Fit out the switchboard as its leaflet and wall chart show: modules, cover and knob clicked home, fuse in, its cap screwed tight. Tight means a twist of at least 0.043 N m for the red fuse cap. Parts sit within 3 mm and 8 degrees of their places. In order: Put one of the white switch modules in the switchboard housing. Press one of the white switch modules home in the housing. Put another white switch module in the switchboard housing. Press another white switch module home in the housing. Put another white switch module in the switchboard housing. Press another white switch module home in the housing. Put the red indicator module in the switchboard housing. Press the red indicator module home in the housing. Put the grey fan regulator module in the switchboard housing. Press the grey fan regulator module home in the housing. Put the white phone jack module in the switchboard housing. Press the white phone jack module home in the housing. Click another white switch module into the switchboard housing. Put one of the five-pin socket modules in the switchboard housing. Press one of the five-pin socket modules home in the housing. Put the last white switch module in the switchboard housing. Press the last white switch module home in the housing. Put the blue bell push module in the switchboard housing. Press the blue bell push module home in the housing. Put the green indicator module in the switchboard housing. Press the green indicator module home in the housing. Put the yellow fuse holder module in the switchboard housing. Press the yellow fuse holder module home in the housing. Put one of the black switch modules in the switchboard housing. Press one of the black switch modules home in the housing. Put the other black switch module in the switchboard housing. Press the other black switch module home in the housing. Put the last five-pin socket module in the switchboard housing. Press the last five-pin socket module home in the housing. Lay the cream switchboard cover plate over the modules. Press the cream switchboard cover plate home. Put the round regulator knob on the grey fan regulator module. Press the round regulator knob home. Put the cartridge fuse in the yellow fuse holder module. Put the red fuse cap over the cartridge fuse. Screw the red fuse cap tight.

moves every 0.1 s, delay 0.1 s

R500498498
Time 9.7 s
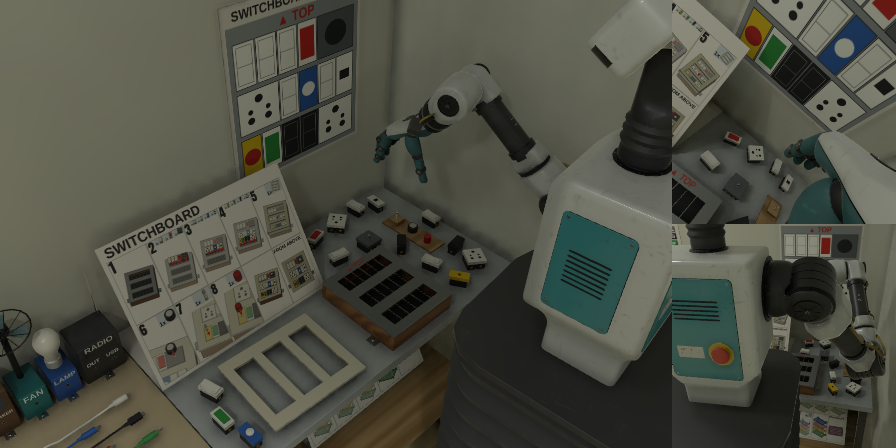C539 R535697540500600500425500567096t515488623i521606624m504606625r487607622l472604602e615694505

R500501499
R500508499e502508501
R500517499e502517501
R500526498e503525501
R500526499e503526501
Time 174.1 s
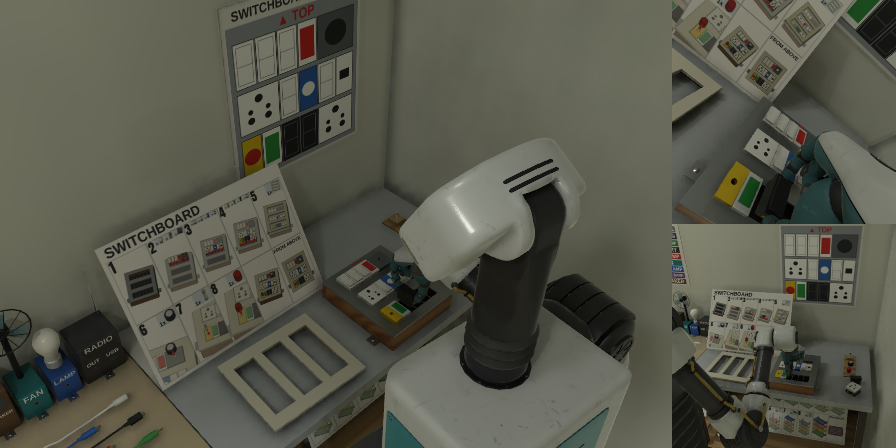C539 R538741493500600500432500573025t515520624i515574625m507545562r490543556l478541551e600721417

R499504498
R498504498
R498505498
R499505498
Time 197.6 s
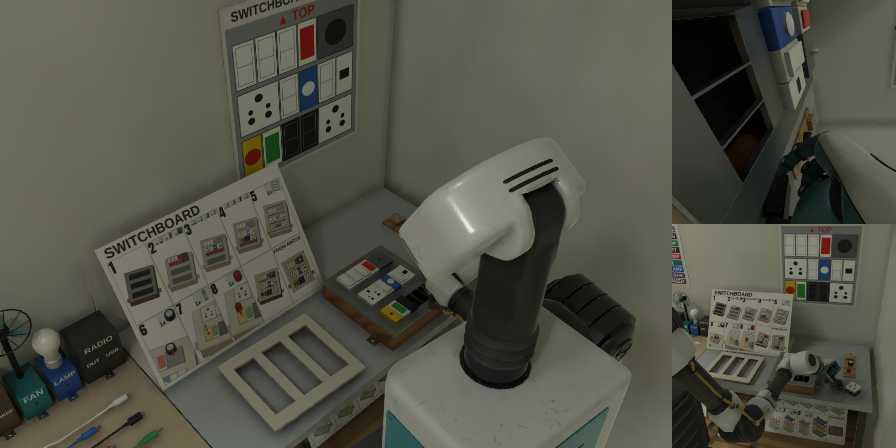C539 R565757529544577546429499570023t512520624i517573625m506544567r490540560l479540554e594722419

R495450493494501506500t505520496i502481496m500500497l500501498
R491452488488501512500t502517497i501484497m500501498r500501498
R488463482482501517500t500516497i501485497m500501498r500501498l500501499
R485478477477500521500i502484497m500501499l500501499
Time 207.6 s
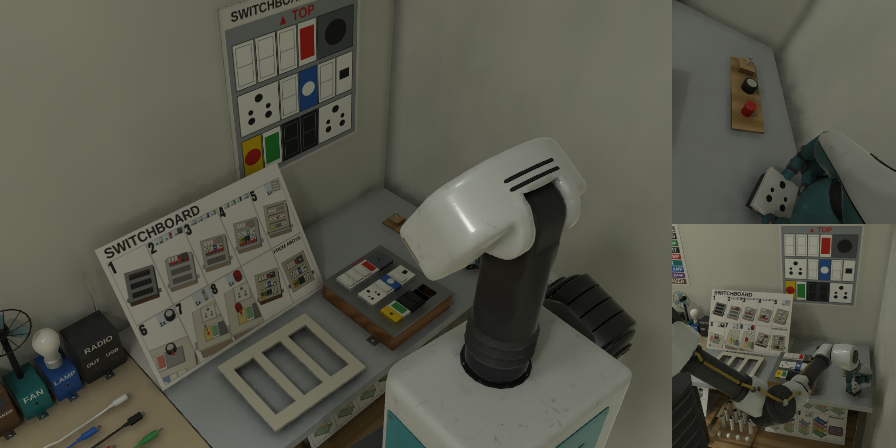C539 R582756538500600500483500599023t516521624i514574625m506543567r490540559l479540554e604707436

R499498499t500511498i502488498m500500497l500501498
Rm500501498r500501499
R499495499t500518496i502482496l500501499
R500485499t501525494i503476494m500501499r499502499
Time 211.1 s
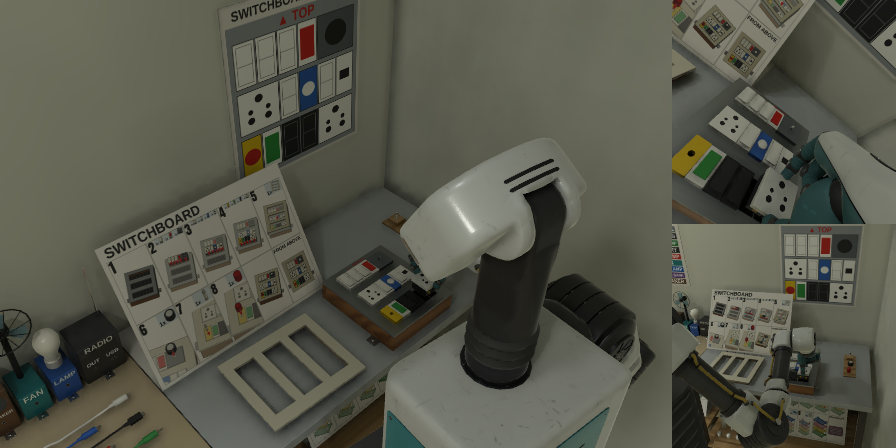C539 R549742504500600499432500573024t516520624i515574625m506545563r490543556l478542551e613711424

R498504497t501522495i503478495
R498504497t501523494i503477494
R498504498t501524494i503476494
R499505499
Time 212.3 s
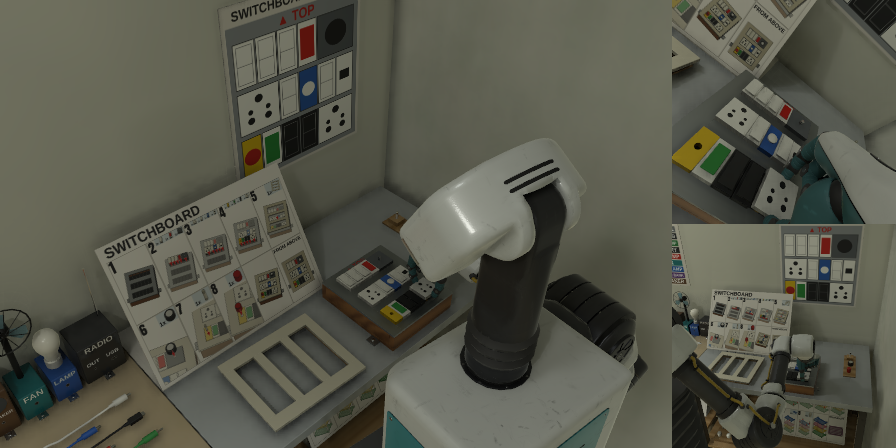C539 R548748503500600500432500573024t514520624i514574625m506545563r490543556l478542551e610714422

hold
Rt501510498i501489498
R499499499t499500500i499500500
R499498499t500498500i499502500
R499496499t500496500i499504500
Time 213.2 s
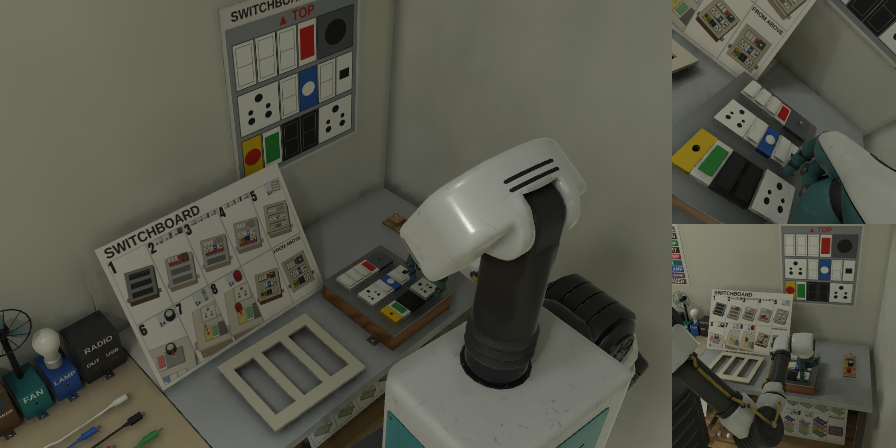C539 R548746503500600500432500573035t514513624i514582626m506544566r490542558l478541552e611713422

R520500477500500499500t501500500m500500505
R512507484r500499505l500500503
R503511493t500501500r500500502l501500502
R499512498i500499500r500500502
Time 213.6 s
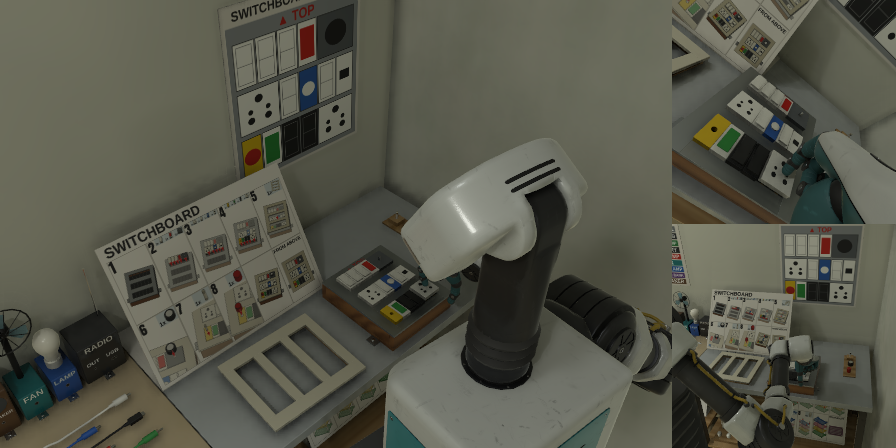C539 R555745497501600500432500573036t515512624i515582626m506543573r490540564l478539558e624705420

R500512499l501500501
Ri501498500
R501508499i502497500
hold
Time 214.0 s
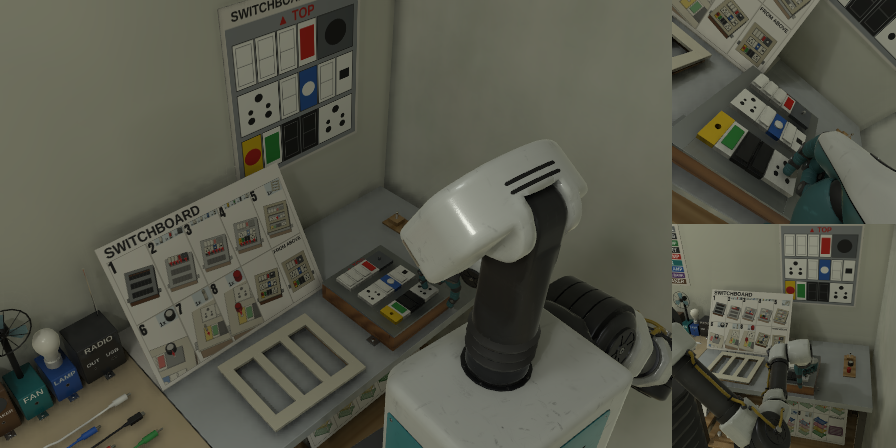C539 R554747497499600501432499573035t515512624i514582625m506543574r490540566l479539559e624706419

hold
R500498499t500512500i501487501
R500491499
R500481499t500511500
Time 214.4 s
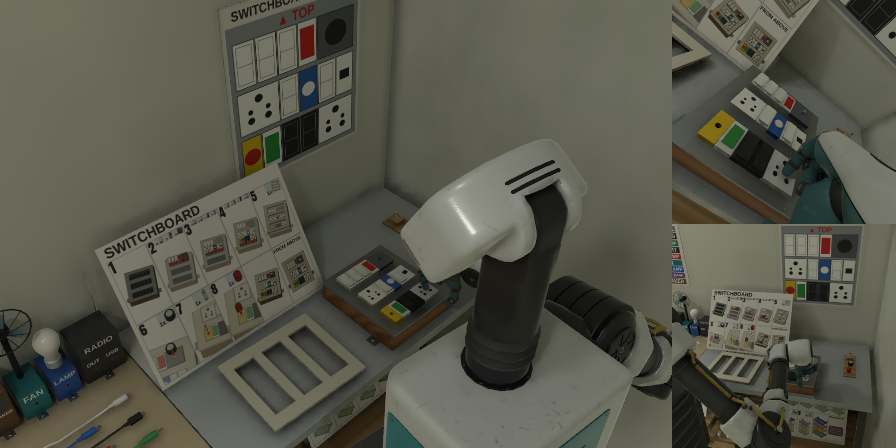C539 R555747496500600501432499573027t515518624i515576626m506543574r490540566l479539559e624706419

R499474499t500505499i500494499r500500499
R499478499t501519495i502481494m500500498r500500497l500500498
R499486499t500503499i500494498m500501500r500500499l500499500
Rt501511497i502487496m500500498r500500498l500500499
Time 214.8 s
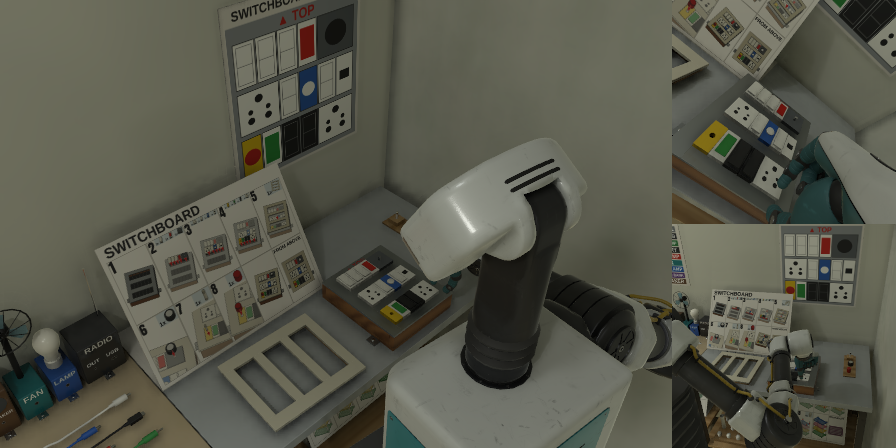C539 R555739496501600500432501573002t515534622i516558623m506543573r490540565l479539558e628699423

Rt500491502i499510503m500500502r500500502l500500501
hold
hold
Rt499497501
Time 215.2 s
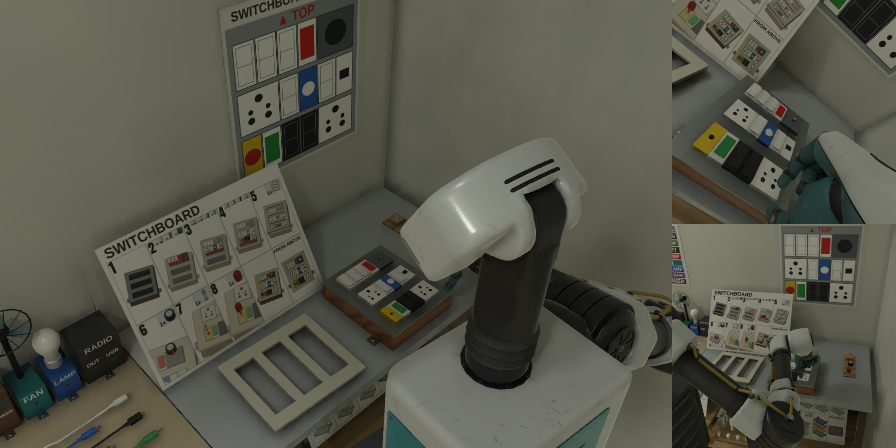C539 R555738496501600500432501573012t516528623i516566625m506543574r490540566l478539559e629698424

B498498504
B495494510
B492489516
B490484523
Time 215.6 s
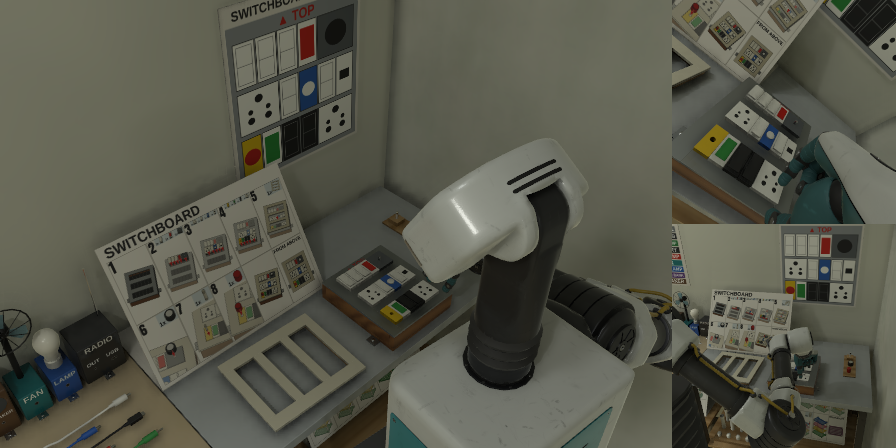C539 R554738497501600500430501572014t515526624i515567625m506544575r490540566l478539559e629697425

B487480530
B484477535
B481474540
B480471544
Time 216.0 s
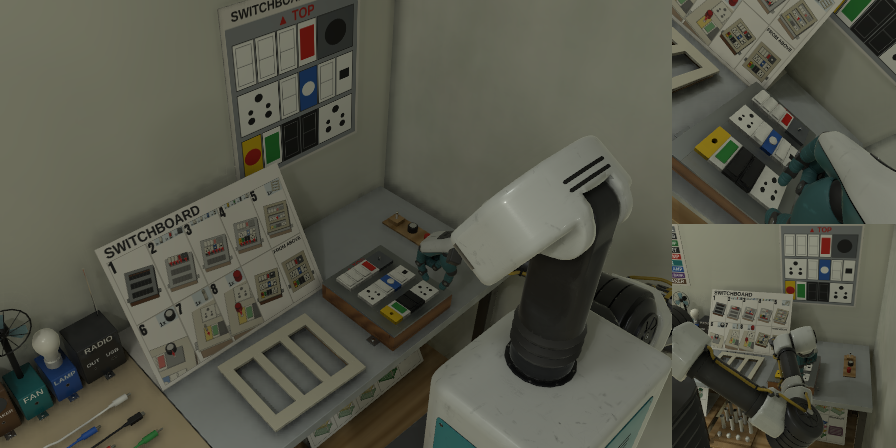C539 R552738498501600500424501565014t515526624i515567625m506544575r490540566l478539559e633697433

B479468548
B477466551
B476466552
B476464554
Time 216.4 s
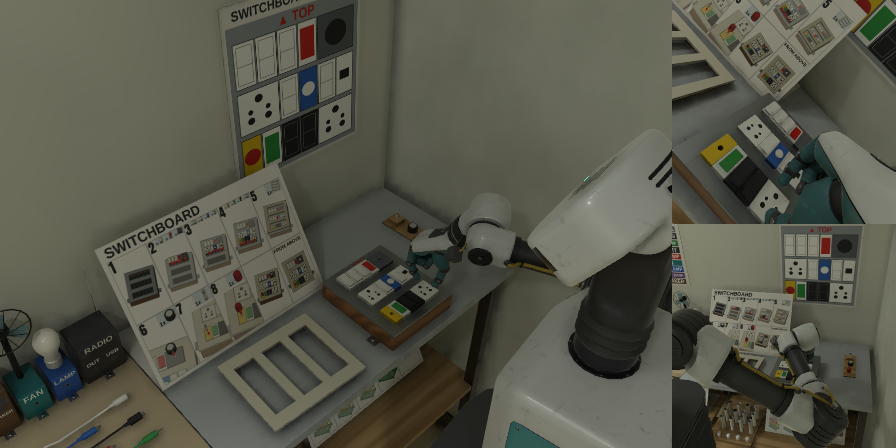C539 R547738499501600500415501553014t515526624i515567625m506544575r490540566l478539559e637697446

B477465554
B477465553
B477467550
B478469547
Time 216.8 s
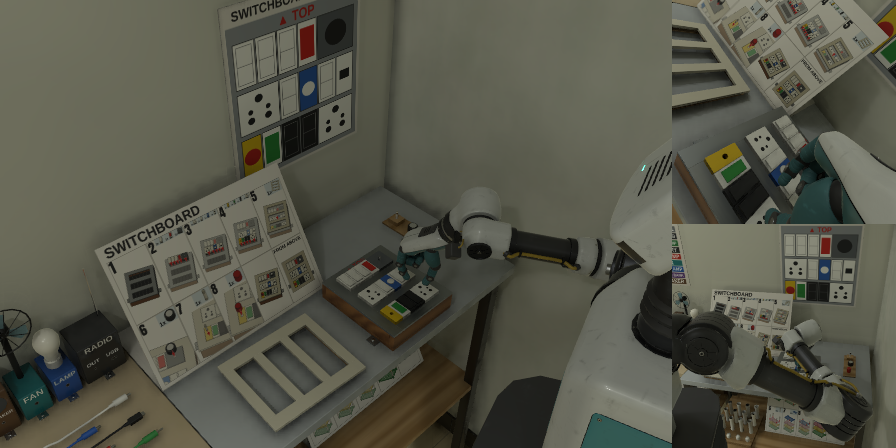C539 R541738500501600500407501536014t515526624i515567625m506544575r490540566l478539559e640698466

B481471543
B483474539
B484478534
B487482528
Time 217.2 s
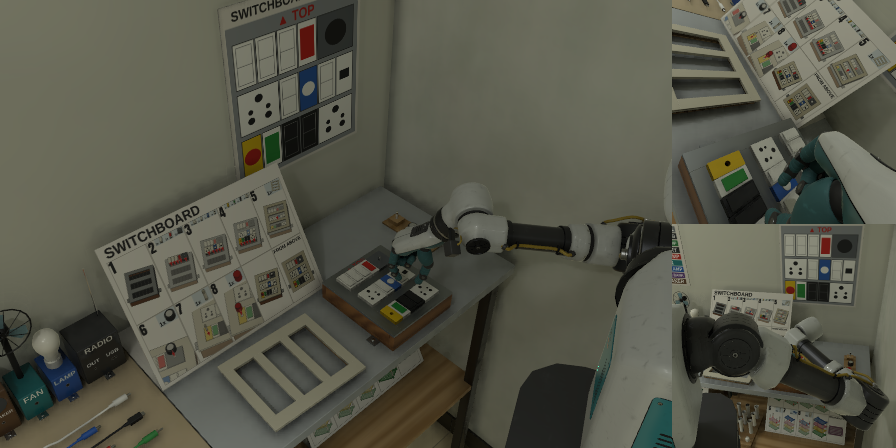C539 R538738500501600500403501526014t515526624i515567625m506544575r490540566l478539559e639698476

B490486522
B493490516
B496494509
hold
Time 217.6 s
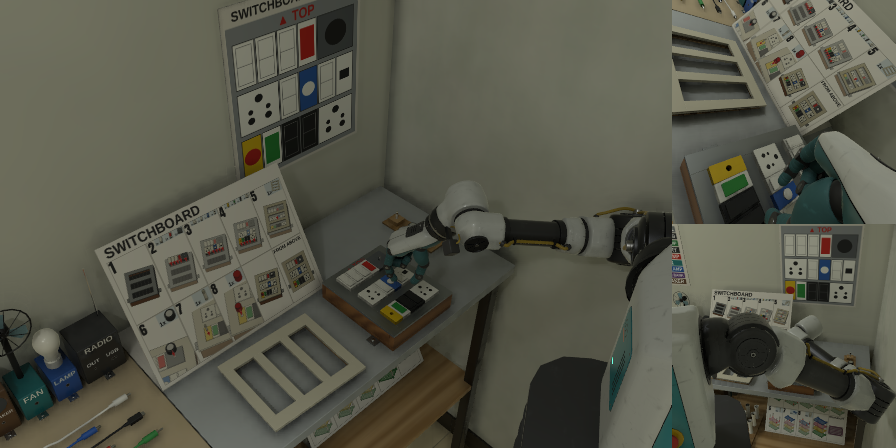C539 R536738499501600500402501520014t515526624i515567625m506544575r490540566l478539559e639698482

hold
hold
hold
hold
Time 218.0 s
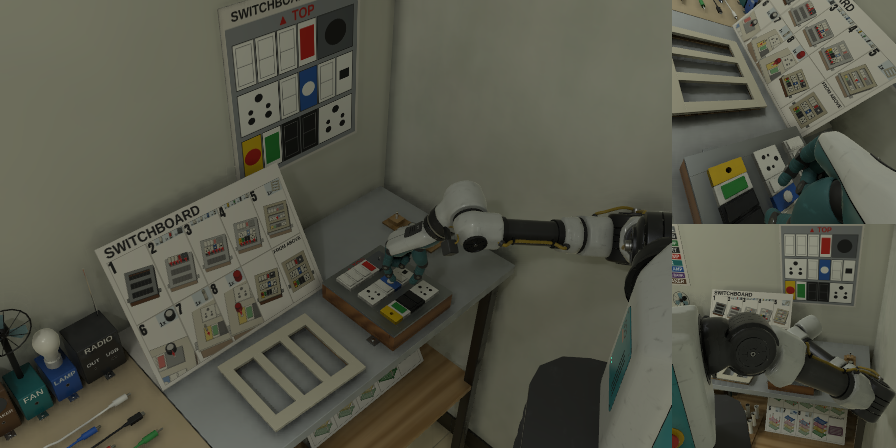C539 R536738499501600500402501520014t515526624i515567625m506544575r490540566l478539559e639698483

R493499494500496500500
R484499487500492500500
R473498480500487500500
R465498475500483500500
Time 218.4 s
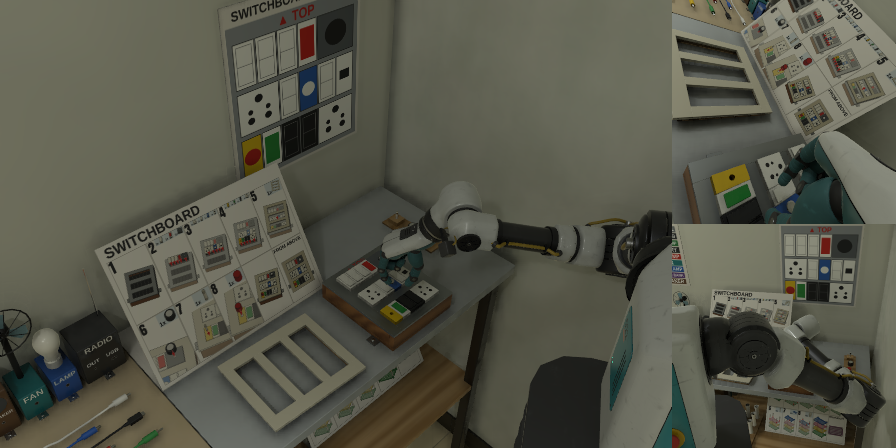C539 R532738497501600500401501513014t515526624i515567625m506544575r490540566l478539559e635703480

R459499470500479500500
R455499466500476500500
R452498464500474500500
R451498464500474501500
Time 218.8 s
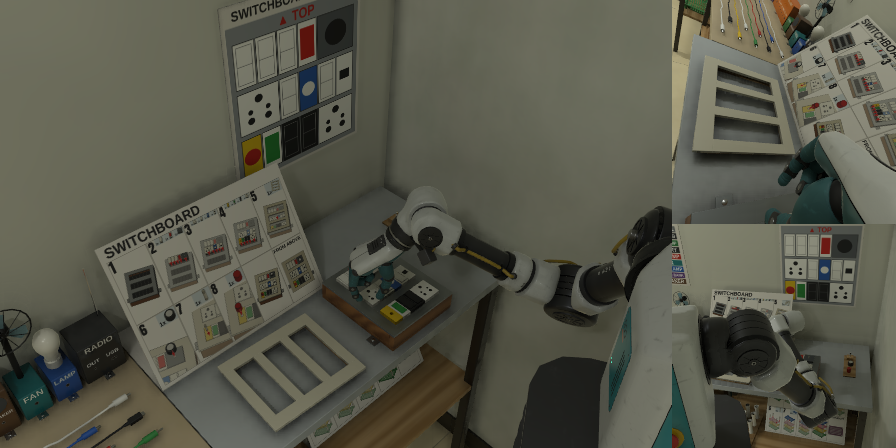C539 R513738483501600500402501479014t515526624i515567625m506544575r490540566l478539559e604719462

R452498464500475501500
R454498466500476500500
R458500468501478500500
R464504472501480501500
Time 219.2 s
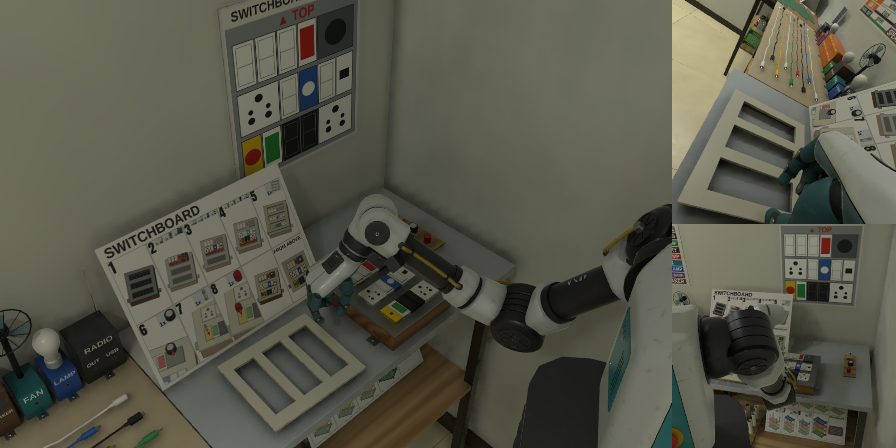C539 R496738472501600500413500451014t515526624i515567625m506544575r490540566l478539559e584718452

R473515478500485501500
R482525485500489501500
R491529491
R497524496
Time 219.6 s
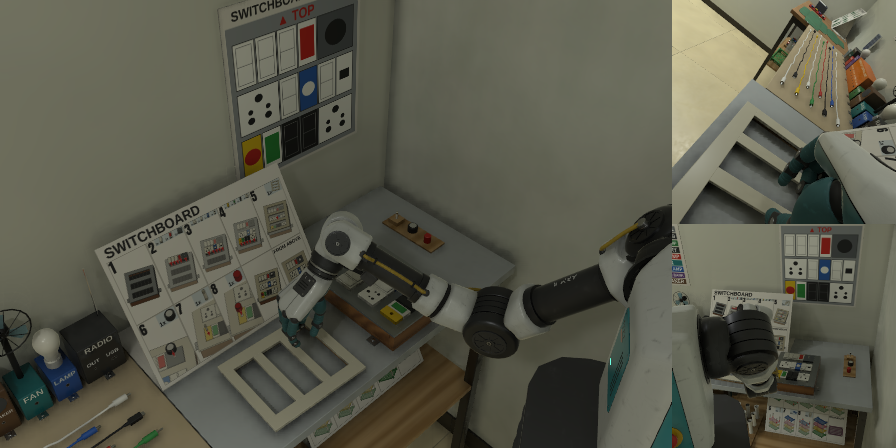C539 R486746464500600500424500435014t515526624i515567625m506544575r490540566l478539559e571713445

R500513499
hold
R501499499500500500500
hold
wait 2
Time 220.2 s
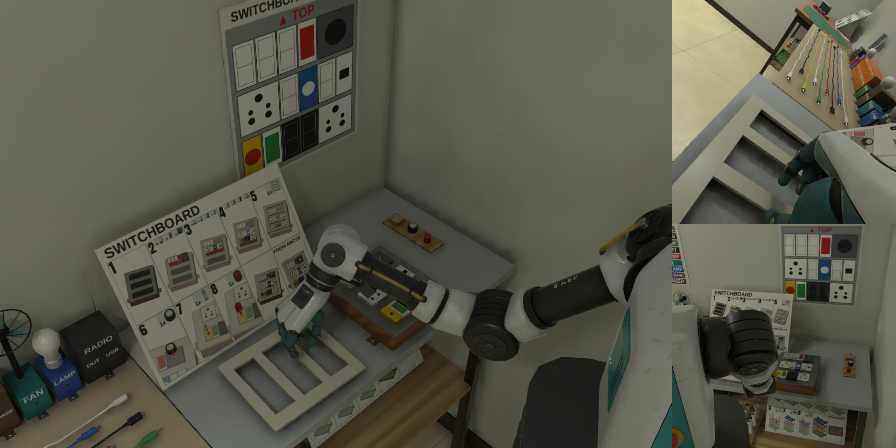C539 R486751464500600500424500435014t515526624i515567625m506544575r490540566l478539559e570714444

R500501498
R500504497
R501509497
R501511499
R501510499
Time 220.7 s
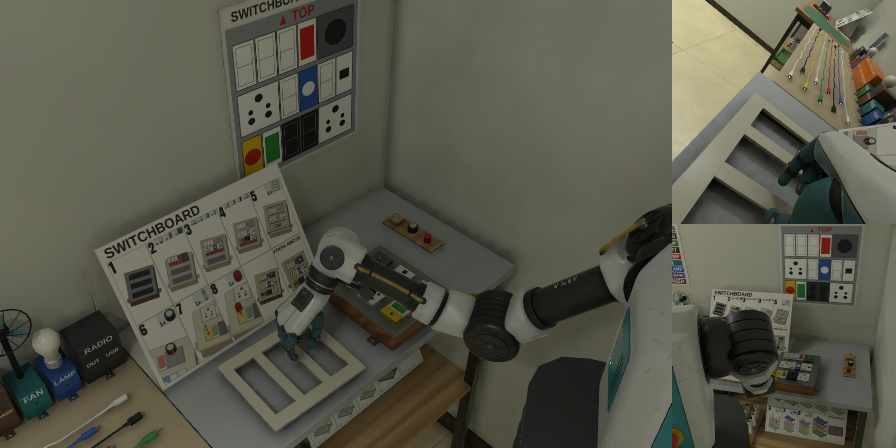C539 R486753463500600500424500435014t515526624i515567625m506544575r490540566l478539559e571714443

R501507499t500505500i500495500
R501504499i500491500
R501502499t500505500i500496500
Rt500501500i500495500
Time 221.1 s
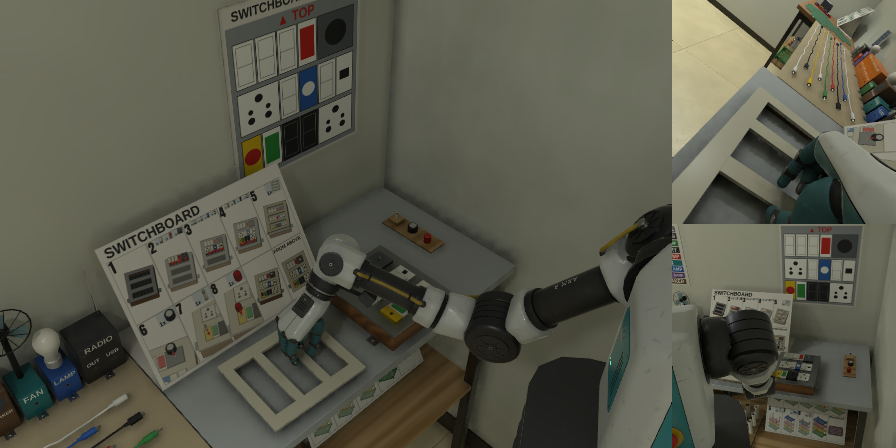C539 R486757463500600500424500435008t515530624i515562626m506544575r490540566l478539559e571714443

Rt501507498i501493498m500500499r500500499
Rt502516495i503484494m500500497r500500497l501500497
Rt502522492i504479491
R500499499m500500497r500500497
Rt502522492i503479491m500500497r500500497l501501497
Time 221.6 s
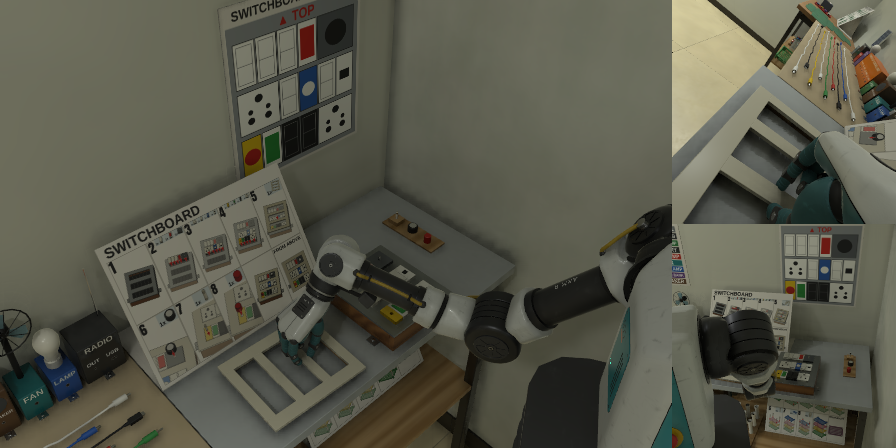C539 R486758463500600500424500435005t515531624i516560625m506544572r490540564l479539557e571714443

Rm500500497
R501493498m500500497r500500497
R501482499m500500497r500501497l500500498
R500469499
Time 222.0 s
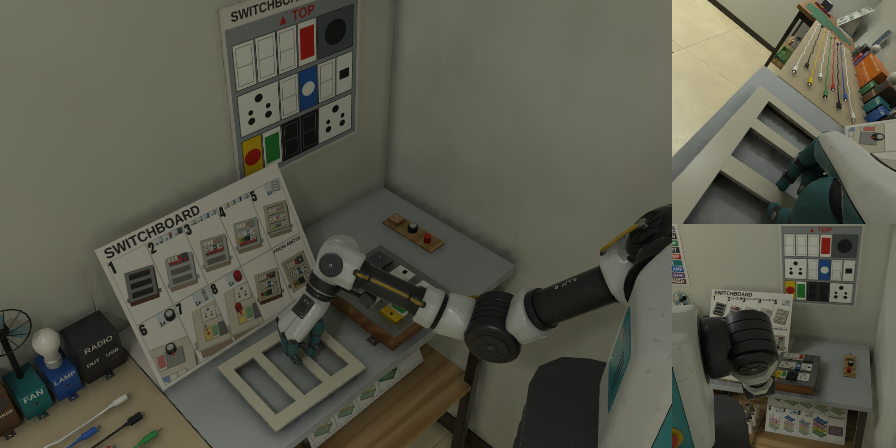C539 R486757463500600500424500435005t515532624i516560625m507544568r490540560l479540554e571714443

R500457499m500500497r500501497l500500498
R504458502501503500500
R511468508501510500500m500500497r500501498l500501499
R521482515500518499500
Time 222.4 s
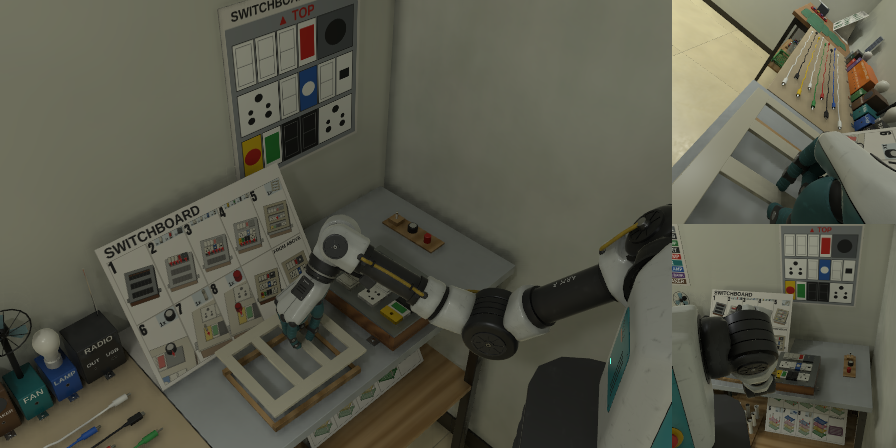C539 R486744464500600500423500436005t515532624i516560625m507544565r490541557l479540552e570713444

R530491522500526499500
R537496528500533499500m500501499r499501499l500501499
R542498533500538499500
R545499536500541499500
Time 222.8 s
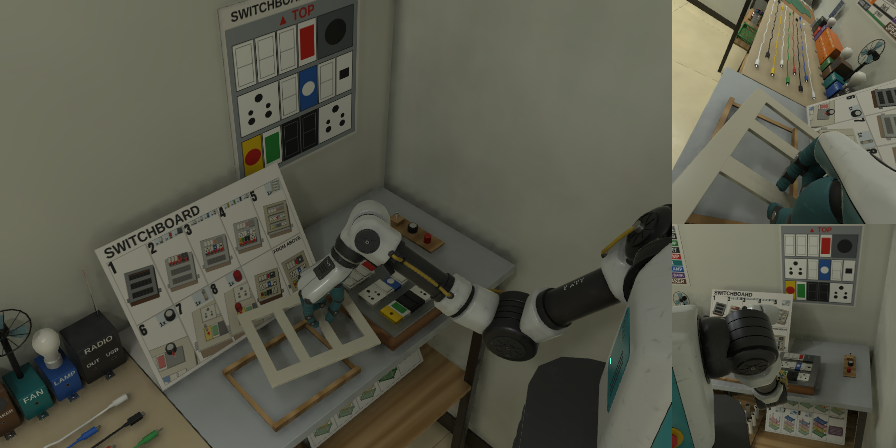C539 R497739472501600501407501464005t515532624i516560625m507544563r490542556l478541551e583719448

R547499537500543498500
R547498537500544498500
R546498536500543499500
R543498534500540499500
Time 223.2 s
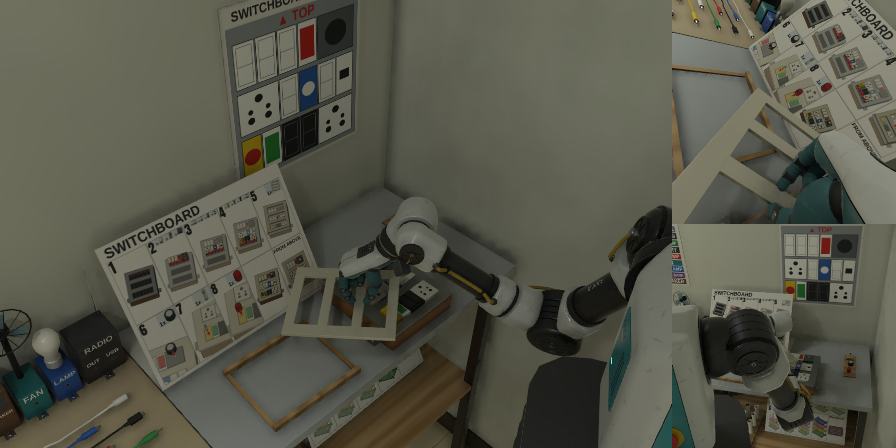C539 R515739487503600499402503521006t515532624i516560625m507545563r490543556l478542551e604723455

R538498530500535498500
R530500524500528499500
R522503518500521499500
R513506510500513499500
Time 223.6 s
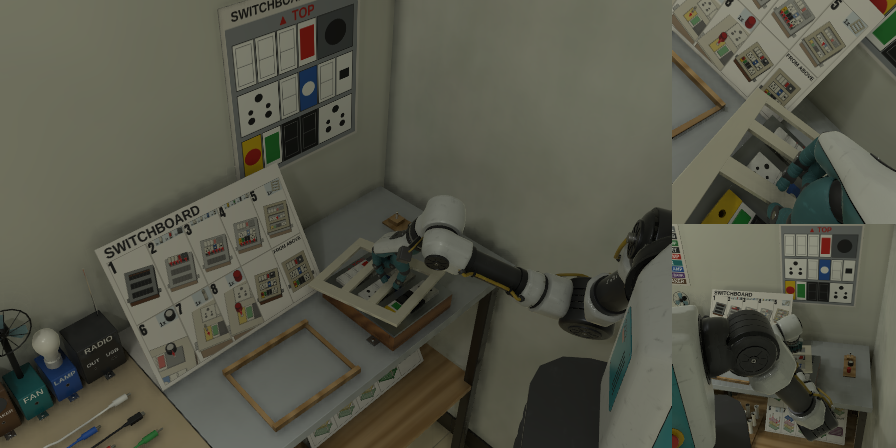C539 R532740500503600497426504567006t515532624i516560625m507545563r489543556l478542551e620720462

R506509504
R502509500
R500505499
hold
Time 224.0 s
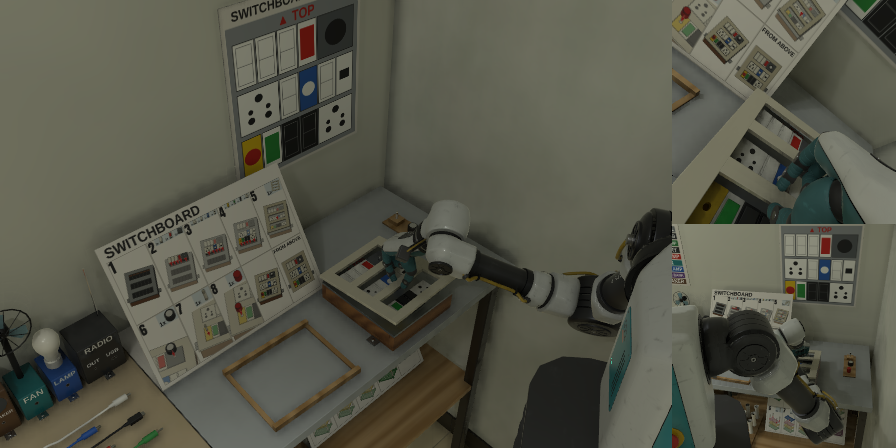C539 R534743502504600496432505573006t515532624i516560625m507545563r489543556l478542551e621721461

hold
hold
R500499498500501501500
R500499497499502502500
R501501497499502502500
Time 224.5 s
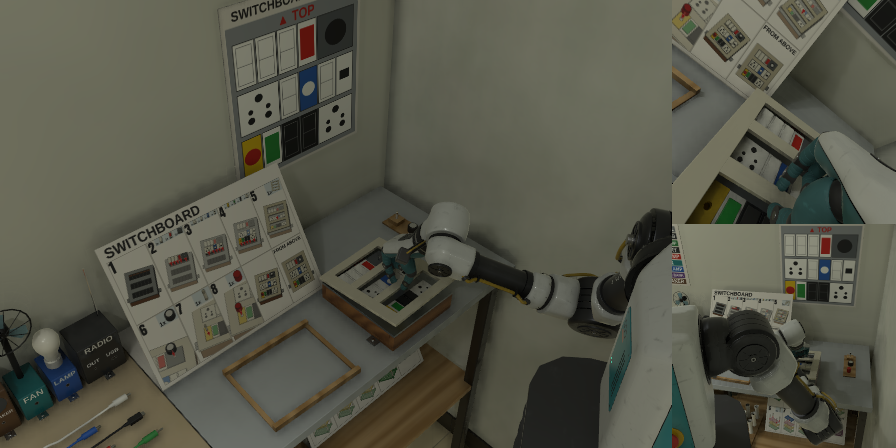C539 R534744502503600496432505573006t515532624i516560625m507545563r489543556l478542551e622721461

R501503498
R501504499
R500504499
R500503499
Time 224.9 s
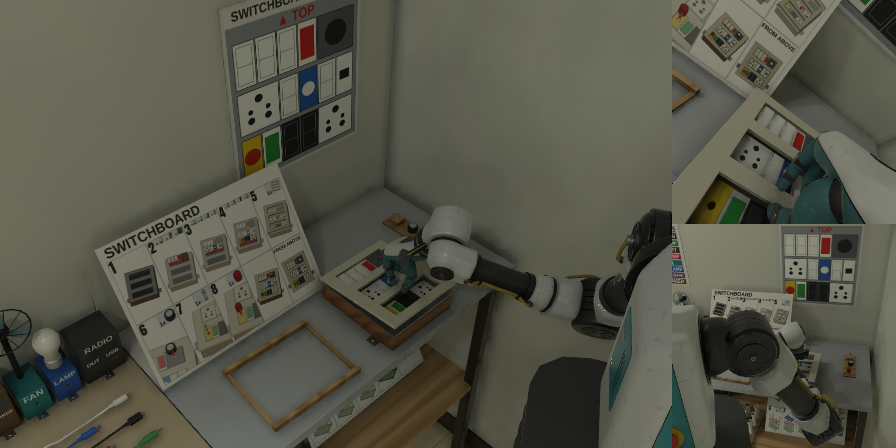C539 R534745502502600495433505574006t515532624i516560625m507545563r489543556l478542551e623721461

R499502499
R500498499
hold
hold
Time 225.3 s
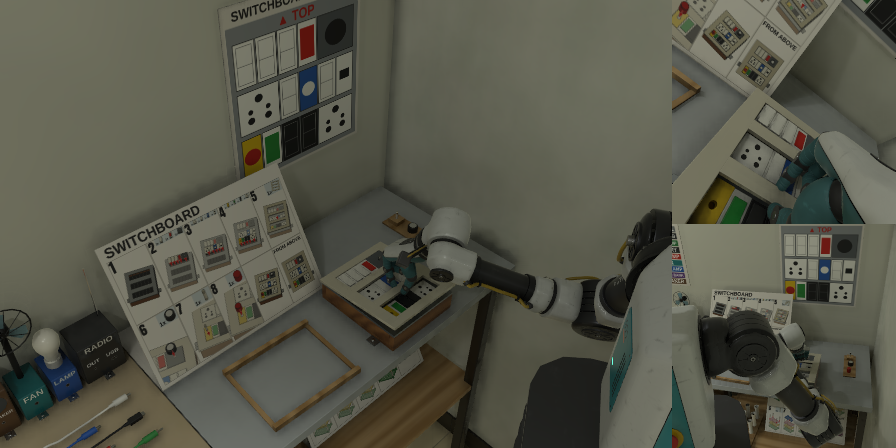C539 R534746501502600495433505574005t514532624i516560625m507545563r489543556l478542551e622721460

hold
hold
Rt504521492
Rt503515495i503485494
R499498499t501504499i501495499
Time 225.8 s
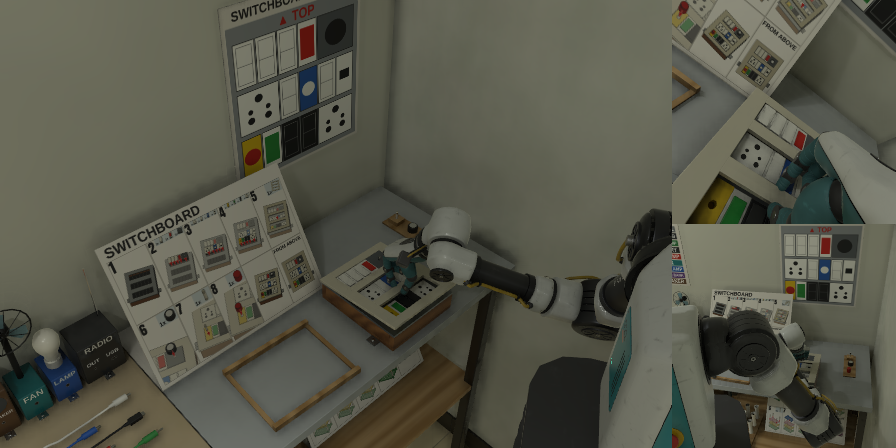C539 R534746502502600495433505574006t515532624i516560625m507545563r489543556l478542551e623721460

R499497499t499499500i499501500
Rt499497500i499503500
R500496499t499500500i500500499
R500493499t500498500i500501500
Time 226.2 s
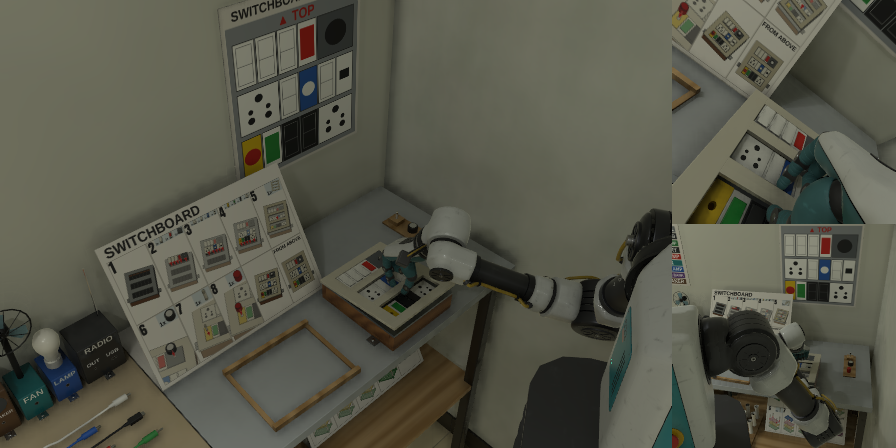C539 R534746502501600495433505574009t514530624i516563625m507545563r489543556l478542551e622721460

R499492500t501493500i500508500m500499503r500499502l500499502
R494494504502500500500t500484500i499517500m500498504r500499504l500499503
R490497509503499501500t500486500m500499507r501497505l501498506
R486499512503499501500m499499507r500499506l501499504
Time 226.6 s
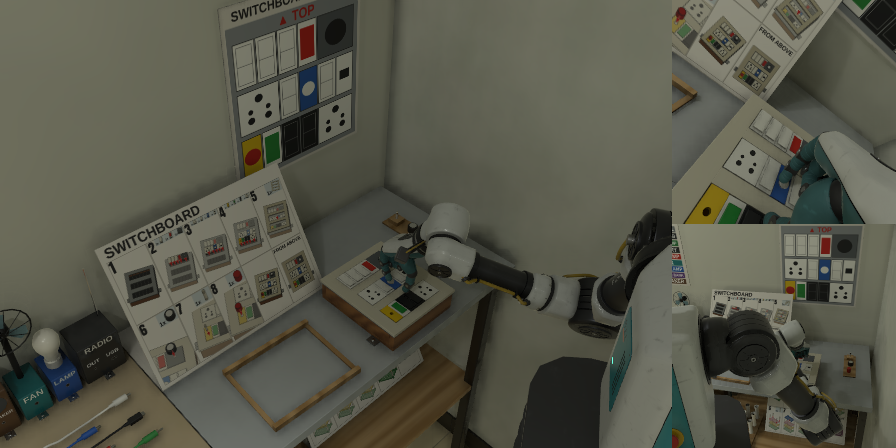C539 R533744503501600497433503574025t515519624i515574625m507543566r490541559l478541553e621721461

R487500511503499501500i500503500m499500506r500500504l500500502
R492500506502499501500r500501503l500500502
Rm500501502r500500502
Rr500500502
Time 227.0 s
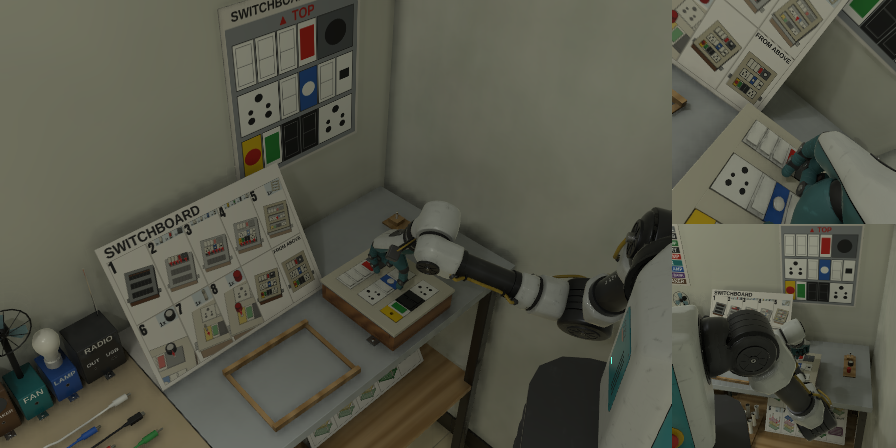C539 R529744507500600500432500573033t514514624i515580625m506543573r490541564l478540557e617721461

Rl501500501
R500498499r500500501l501500501
R500501499
R500506499l500499501
R499507498
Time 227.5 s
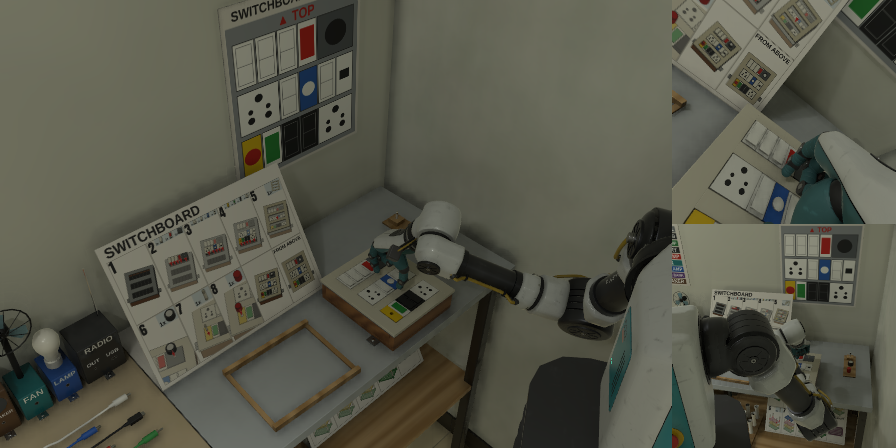C539 R529744507500600500432500573033t514513624i515580625m506544574r490541566l479540559e617721461

R498503498
R498499498
R500499497
R502499498
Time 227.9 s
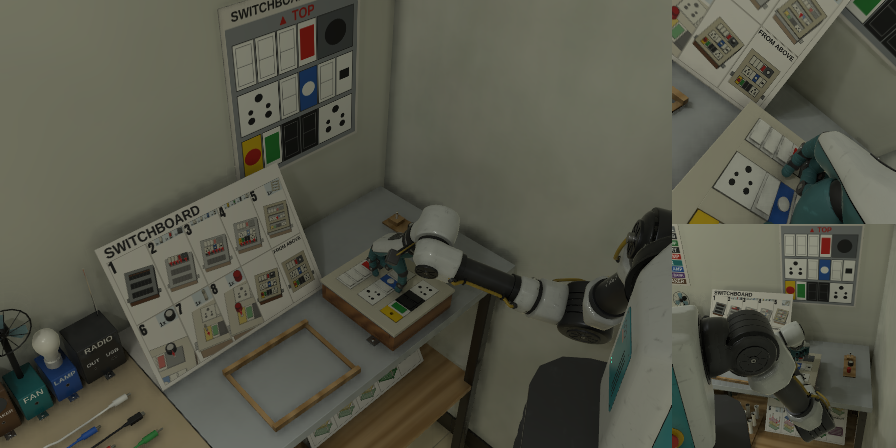C539 R528746507500600500432500573033t514513624i515580625m506544574r490540566l478539559e616722459

R504499499
R503498501
R502498502
R499498502
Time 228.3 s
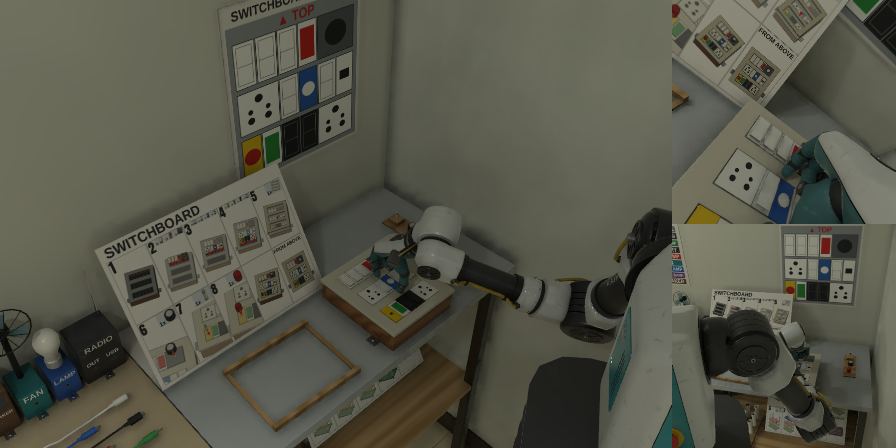C539 R529747507500600500432500573033t514513624i515580625m506544574r490540566l478539559e618722460

R498498502
R497498500
R497498499
R497499497
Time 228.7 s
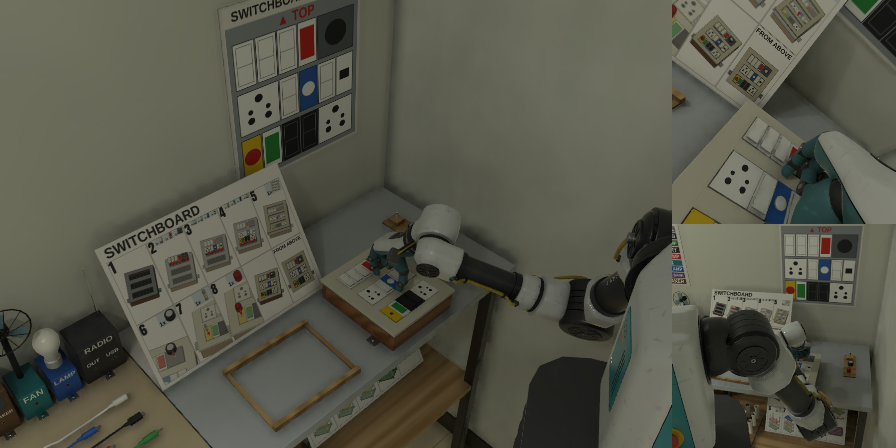C539 R529746508500600500432500573033t514513624i515580625m506544574r490540566l478539559e617721460

R499499496
R501498496
R502497498
R502495500
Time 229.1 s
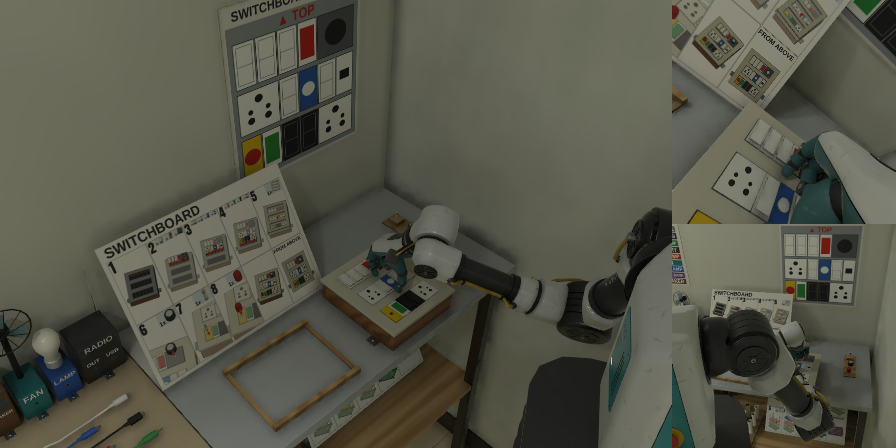C539 R528747507500600500432500573033t514513624i515580625m506544574r490540566l478539559e616722459

R502492500
R501491499
hold
hold
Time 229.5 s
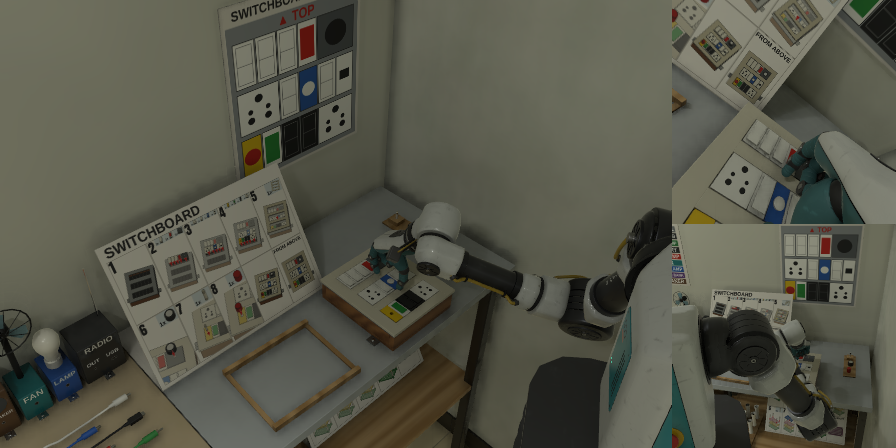C539 R529744507500600500432500573033t514513624i515580625m506544574r490540566l478539559e617721461

hold
R500503499
R500508499
R500511499
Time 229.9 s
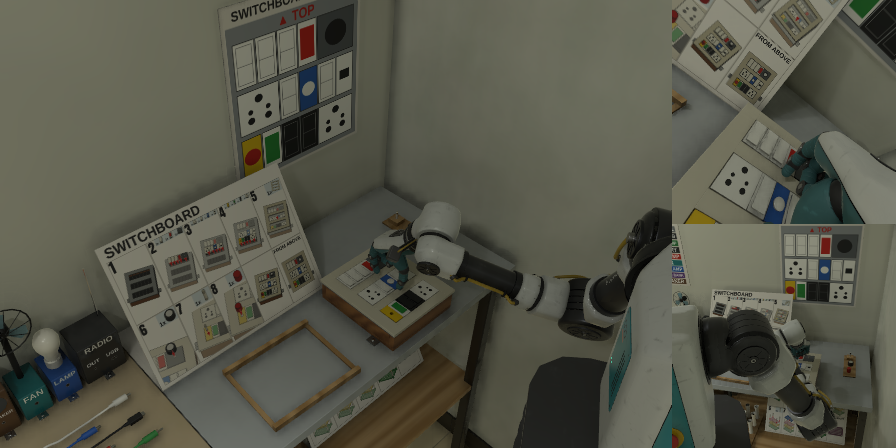C539 R529745507500600500432500573033t514513624i515580625m506544574r490540566l478539559e617721461

R500510499
R500509499
R501511499t501501501
R501512499
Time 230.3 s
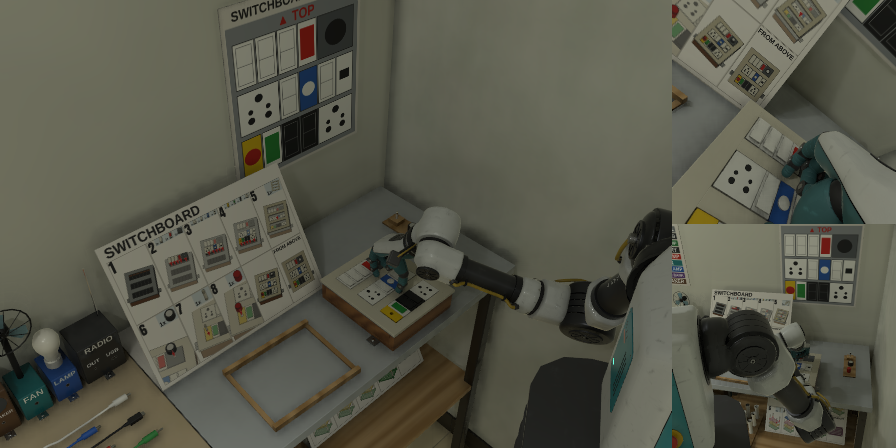C539 R529747507499600501432499573033t514513624i515579625m506544574r490540566l478539559e617722459

hold
hold
R501503499i500501501
R501496499t501505501i500496501
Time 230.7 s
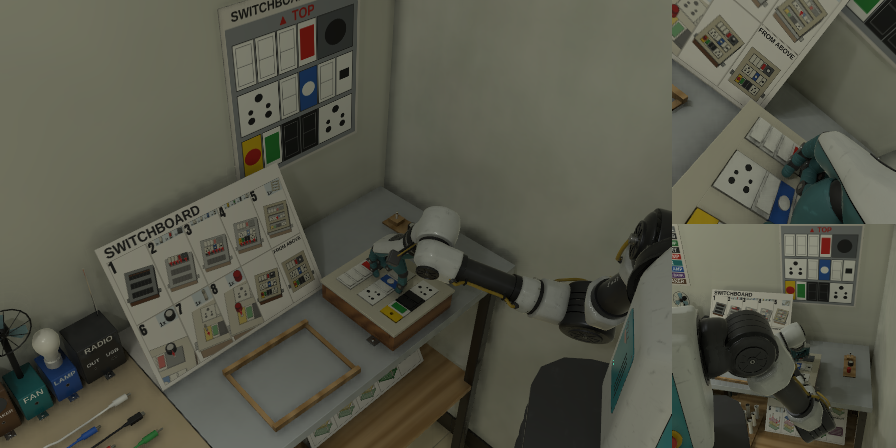C539 R529747507500600499432500573033t515514624i515580625m506544574r490540566l478539559e617722460

R501490500t500505500i500495500
R501485502t500505500i500495500
R503483510t500505500i500495500
R507486520t501508499i501491499m500500499r500500499l500501499
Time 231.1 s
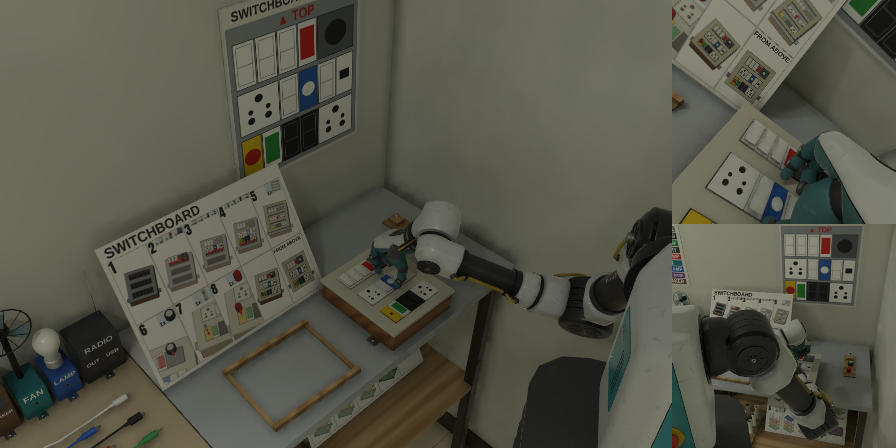C539 R529743509500600500432500573024t515520625i515574626m506544574r490540566l478539559e618720463

R511491532t500502500i500497500m500500501r500499500l501500500
R514496540m500500501r500500501
R516498547r500500501l500500501
R517497552
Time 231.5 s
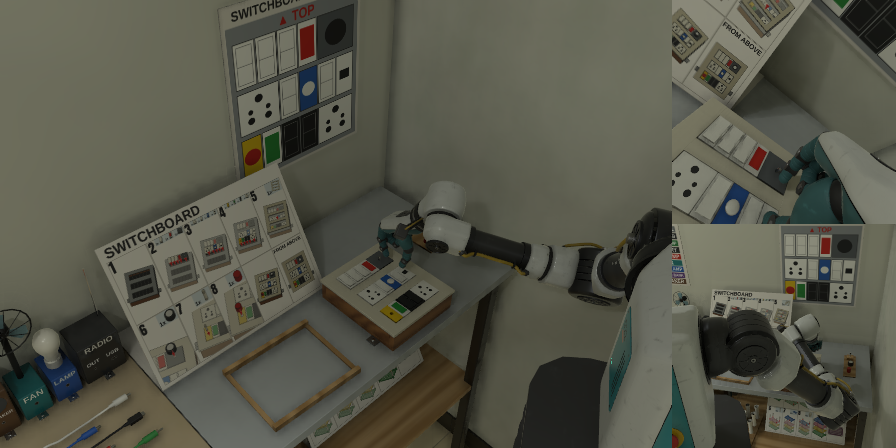C539 R535742524500600500432500573020t515522625i515571626m506544574r490540566l479539560e625709476

R518497555
R518498556
R518498555
R517498552
